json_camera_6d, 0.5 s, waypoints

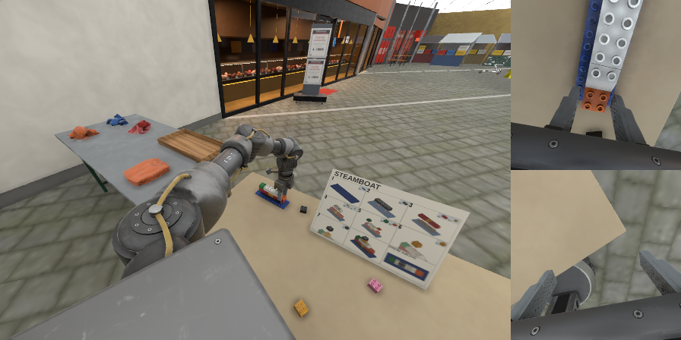R 584 533 168, 0 81 59, 55 49 -67, 110. L 142 134 895, 0 81 58, 63 -45 63, 41. Base. Head 56 36. Camera 693, 0 -81 -59
{"right": {"position": [0.584, 0.533, 0.168], "rotation": [0.834, -0.325, 0.447, 0.552, 0.491, -0.674], "gripper": 0.110}, "left": {"position": [0.142, 0.134, 0.895], "rotation": [-0.778, -0.367, 0.510, 0.629, -0.455, 0.631], "gripper": 0.041}, "base": [0.000, 0.000, 0.000], "head": [0.986, 0.629]}

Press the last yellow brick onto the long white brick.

{"right": {"position": [0.584, 0.534, 0.167], "rotation": [0.834, -0.325, 0.447, 0.552, 0.491, -0.674], "gripper": 0.110}, "left": {"position": [0.142, 0.120, 0.844], "rotation": [-0.673, -0.432, 0.600, 0.740, -0.394, 0.546], "gripper": 0.052}, "base": [0.000, 0.000, 0.000], "head": [0.985, 0.629]}
